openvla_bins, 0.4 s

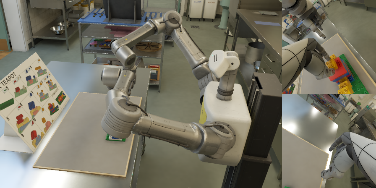R -73 -59 1487, -4 87 50, 18 -49 85, 46, tips 12 8 134, 16 93 135, 7 47 80, -11 43 71. L -108 46 1336, -3 85 52, -7 52 -85, 13, tips 15 -31 134, 17 -73 135, 7 -48 68, -11 -47 60. Base. Camera 1702, 3 -87 -50

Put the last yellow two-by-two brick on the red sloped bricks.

128 128 128 128 128 128 114 128 128 128 128 128 128 128 128 128 128 128 128 128 131 130 128 128 128 0 129 120 124 130 135 124 128 128 128 128 128 128 128 128 128
